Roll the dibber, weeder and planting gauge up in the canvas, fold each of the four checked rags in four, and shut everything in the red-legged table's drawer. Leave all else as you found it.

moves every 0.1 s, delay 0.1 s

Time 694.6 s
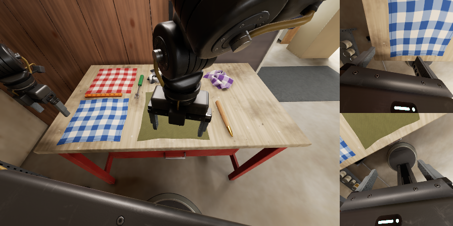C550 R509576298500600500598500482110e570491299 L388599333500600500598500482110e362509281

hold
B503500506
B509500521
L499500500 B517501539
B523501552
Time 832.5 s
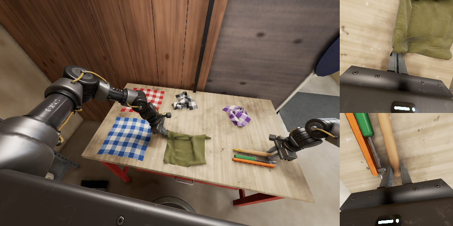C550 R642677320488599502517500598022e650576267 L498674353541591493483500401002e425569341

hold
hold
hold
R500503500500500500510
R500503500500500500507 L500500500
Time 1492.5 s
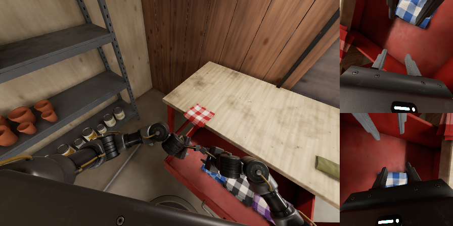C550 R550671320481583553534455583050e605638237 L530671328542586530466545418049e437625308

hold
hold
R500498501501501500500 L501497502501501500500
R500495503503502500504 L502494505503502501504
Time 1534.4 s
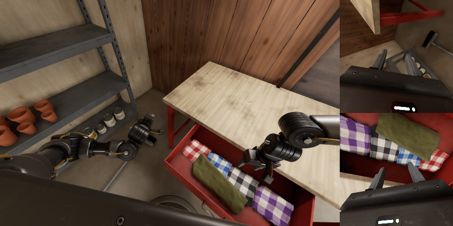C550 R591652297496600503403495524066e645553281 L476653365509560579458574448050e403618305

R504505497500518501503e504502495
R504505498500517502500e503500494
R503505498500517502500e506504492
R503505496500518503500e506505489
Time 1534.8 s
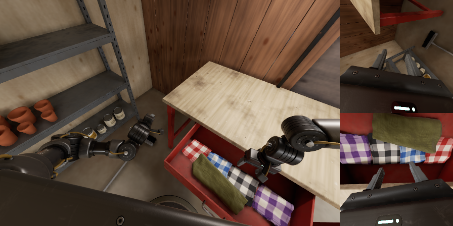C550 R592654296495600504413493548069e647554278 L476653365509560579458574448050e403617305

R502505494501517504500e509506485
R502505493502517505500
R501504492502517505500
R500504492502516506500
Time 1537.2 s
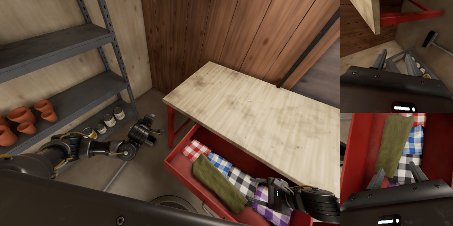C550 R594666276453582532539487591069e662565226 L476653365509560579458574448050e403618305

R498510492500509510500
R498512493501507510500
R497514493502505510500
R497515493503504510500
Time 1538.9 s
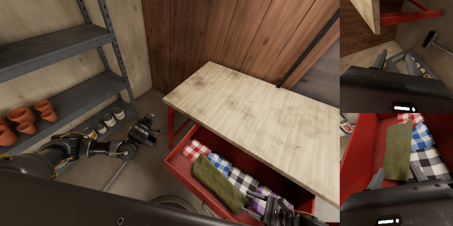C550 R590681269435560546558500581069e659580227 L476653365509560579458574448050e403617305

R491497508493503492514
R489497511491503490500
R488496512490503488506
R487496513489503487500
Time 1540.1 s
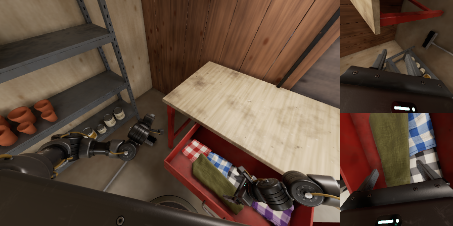C550 R576677283480595522571498571107e647582268 L476653365509560579458574448050e403617305

R489502511491504486503
R491502510492504486500
R493502508493504488500
R495501505495503491500
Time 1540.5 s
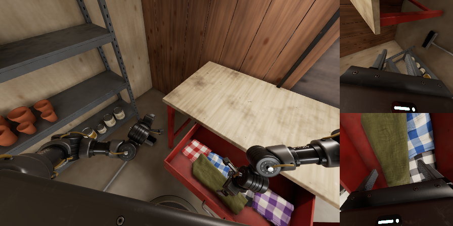C550 R572677287499599513573492567110e625580295 L476653365509560579458574448050e404617305

R497501502496502494500
R499500501498501497500
hold
R500501500
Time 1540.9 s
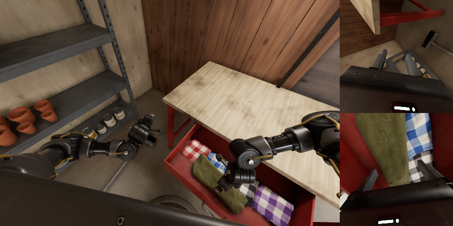C550 R570677289506599509575490566110e618580301 L476653365509560579458574448050e403617305

hold
hold
hold
R500502499
R500504499
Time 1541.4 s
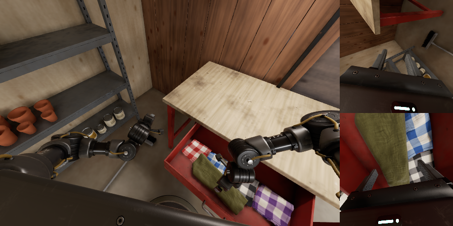C550 R570678289506599508575490566110e618580301 L476653365509560579458574448050e403617305

R500507499
R500510499499500500500
R500513498
R500515498
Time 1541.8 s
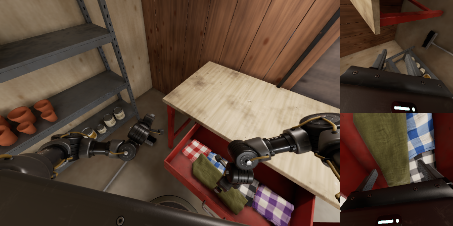C550 R570681288507599508575490566110e618583299 L476653365509560579458574448050e403617305

R501515498500500501500e503508494
R501515498e503508494
R501514498
R500512499
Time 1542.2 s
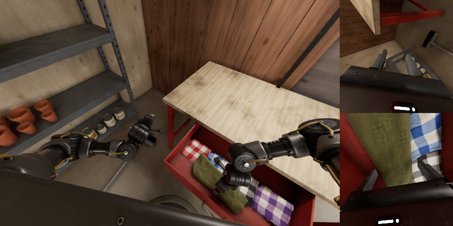C550 R570687288506600507575491566110e619587297 L476653365509560579458574448050e403617305

R500510500
R500509500
R500508500
R500507500e503508493
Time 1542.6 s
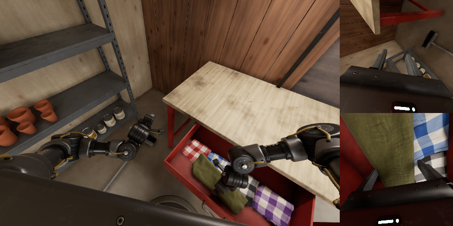C550 R571692288506600507575491566110e619590295 L476653365509560579458574448050e403617305

R500507500e504510491
R500506500e504510491
R500505499499500500500e502507494
hold
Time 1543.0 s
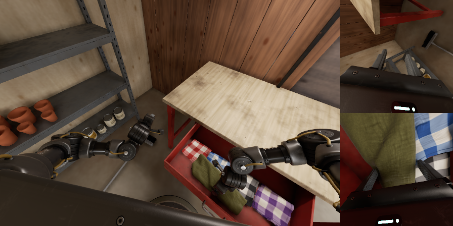C550 R570694288506600507575491566110e620593292 L476653365509560579458574448050e403617305

R500501500500500500500
R500501500
hold
hold
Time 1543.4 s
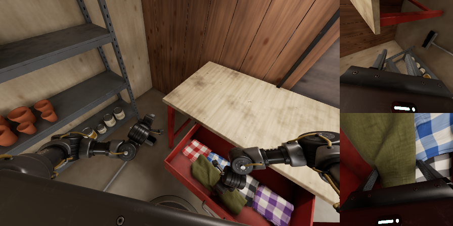C550 R571695287505600507575492566110e621594292 L476653365509560579458574448050e403617305

R500501500500500500495
hold
R500501500500500500495
hold
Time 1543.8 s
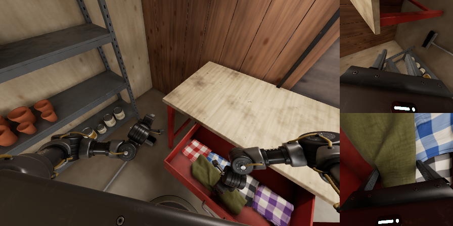C550 R570695287505600506575492566105e621594292 L476653365509560579458574448050e403617305

hold
R500501500501500499495
hold
R501500500500500500496
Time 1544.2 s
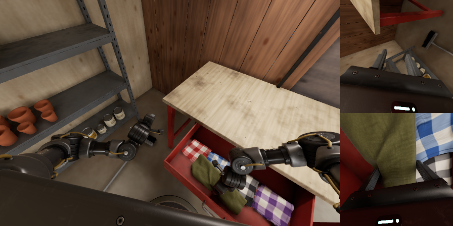C550 R570695287505600507575491566100e621594292 L476653365509560579458574448050e403617305

R501501501500500500500
hold
hold
hold
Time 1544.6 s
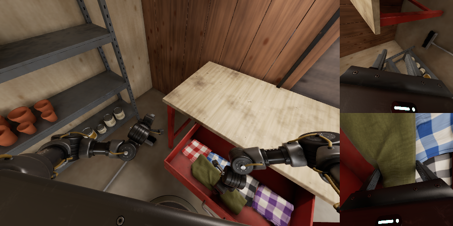C550 R571695288505600506575492566096e621594292 L476653365509560579458574448050e403617305

R500500500500500499495
hold
R500501500501500500497
hold
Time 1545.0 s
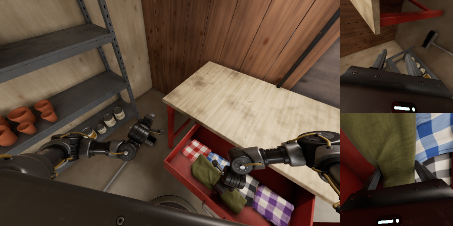C550 R571695288506600507574491566088e621594292 L476653365509560579458574448050e403617305

R501500500
hold
R501501501500500500495
hold
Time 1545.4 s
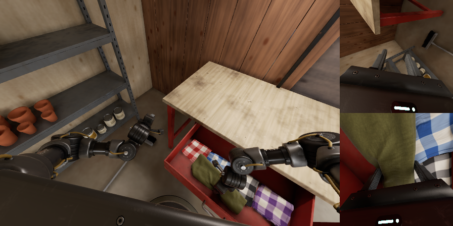C550 R571695288505600507575492566083e621594291 L476653365509560579458574448050e403617305

R500500501500500500495
R501500501
R501500501500500499495
R501500501
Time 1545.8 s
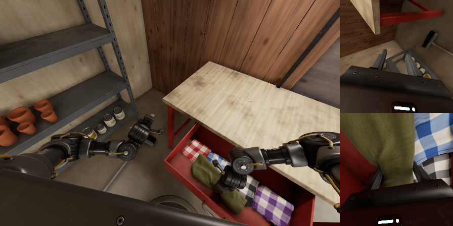C550 R571695288505600507575491566074e621594292 L476653365509560579458574448050e403617305

R500500501500500500495
R501500501
R501501501500500500495
hold
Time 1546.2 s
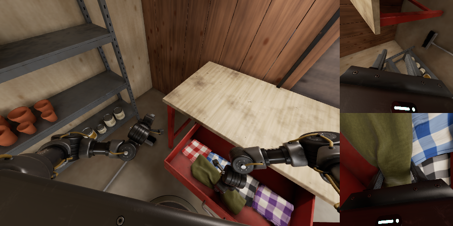C550 R571695288506600507575492566066e621593292 L476653365509560579458574448050e403617305

R500500500500500500495
hold
hold
hold
R499500500500500500495
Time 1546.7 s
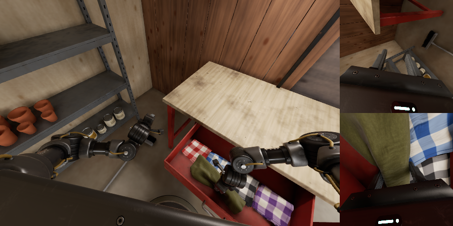C550 R571695288506600506575492566064e621593291 L476653365509560579458574448050e403617305

hold
R500500500500500500504
R500500500
hold
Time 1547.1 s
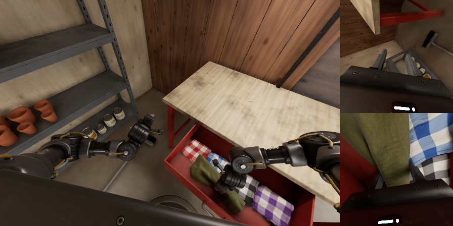C550 R571695288506600506575492566064e621593292 L476653365509560579458574448050e403617305

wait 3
R500499500
R500498500
R500496500
R500495500
R500493500
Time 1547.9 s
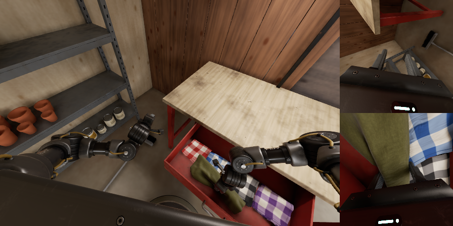C550 R571694288506600506575492566064e621593292 L476653365509560579458574448050e403617305

R500492500500500501500
R500490501
R501490501
R501490501499500500500
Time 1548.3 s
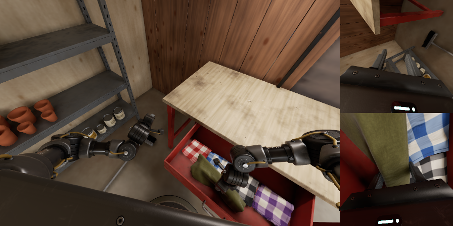C550 R571691289505600506575492566064e622590292 L476653365509560579458574448050e403617305

R501490501
R502488502499499501500
R503488503
R502488502
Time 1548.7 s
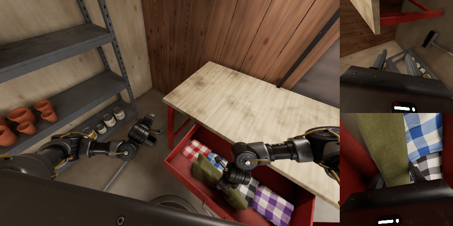C550 R572686289504600505574494567063e624587293 L476653365509560579458574448050e403617305

R501490502499499500500e501490505
R501492502e501491504
R501495501e500494503
R501497501500500500504
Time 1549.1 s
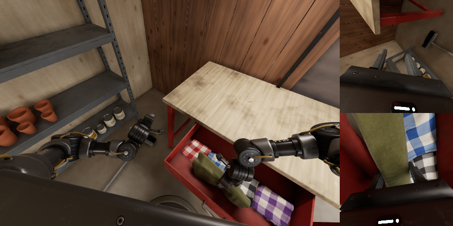C550 R573683290504600504574495568063e624584294 L476653365509560579458574448050e403618305

hold
R500499500
hold
R499499499500500500504
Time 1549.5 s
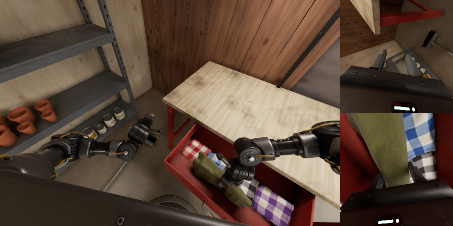C550 R573683290504600504574495567057e624584294 L476653365509560579458574448050e403617305

R500501500500500500504
R500501500500500500504
R500501500500500500504
R500500500500500500504
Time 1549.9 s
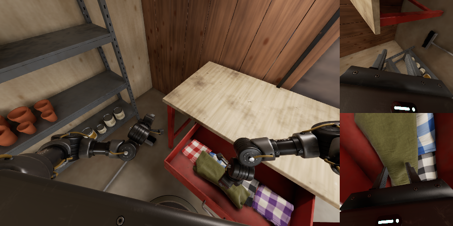C550 R573683290504600504574495567045e624584294 L476653365509560579458574448050e403617305

R500500500500500500504
R500500500500500500504
R500500500500500500504
R500500500500500500504
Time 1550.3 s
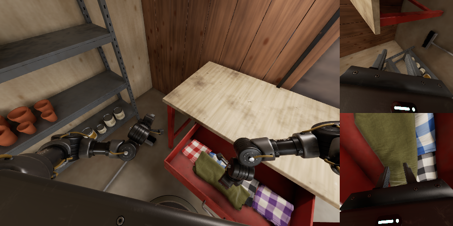C550 R573683290504600504574495567033e625584294 L476653365509560579458574448050e403617305

R500500500500500500504
R500499500500500500504
hold
R500498500500499500500 L500499499499500500500
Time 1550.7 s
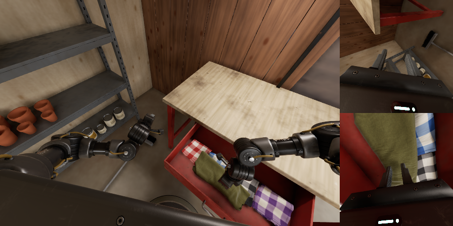C550 R573683290504600504574495567025e624584294 L476653365509560579458574448050e403617305

R500497500500498500500 L500498499498500500497
R500492502499496500500 L502497498495499500500
R500487503499494500505 L502496496493499500500
R500483504499491501500 L501495495490498500500
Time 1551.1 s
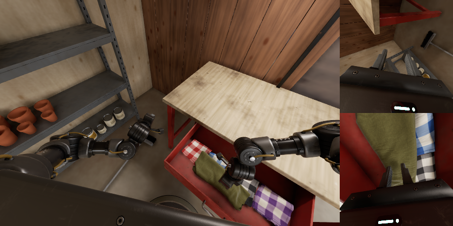C550 R573680291503600503571495570025e625581295 L476652365508564576458572444047e403619303

R501481504499490501505 L500494494489498500497
R501480505499489501500 L499493494488498500500
R501479505499489501503 L500492494488498500500e525521482
R501479505498489501500 L500493495487497500500e524513493
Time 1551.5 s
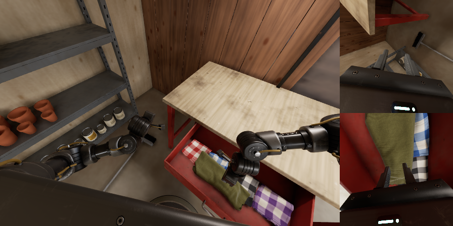C550 R573672293502600503560497580037e627574297 L476650362507576565460562432044e411629293

R501479505498489500503 L500493495488497500496e520505504
R500480506499490500500 L501494495489497500500
R499483505499491501500 L500494496490497500500
R500487503499493501500 L501495497492498500500
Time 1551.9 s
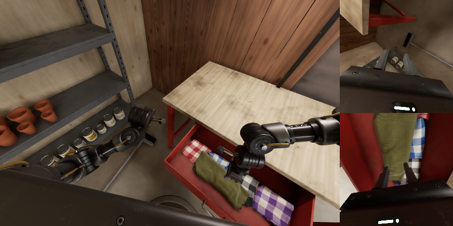C550 R573664295501600501547499588040e628567298 L477647360505585552463550422040e418631295

R501491501499495500500 L501497498495499500500
L501498499
L499499500499500501500
R499500500
